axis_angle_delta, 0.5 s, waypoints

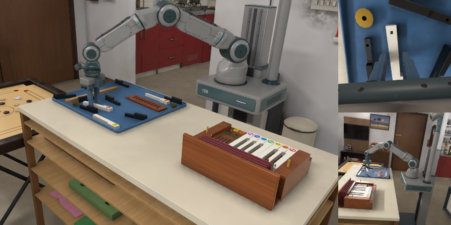R 627 -342 28, 0 -1 -100, -97 -24 0, 28. Base. Camera 1388 765 551, -69 -60 -39, -67 74 4

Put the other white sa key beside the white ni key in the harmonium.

position: 0.0 0.0 -0.2; rotation: -0.11 -0.17 0.98 0.5; gripper: 0.0
base: 0.0 0.0 0.0
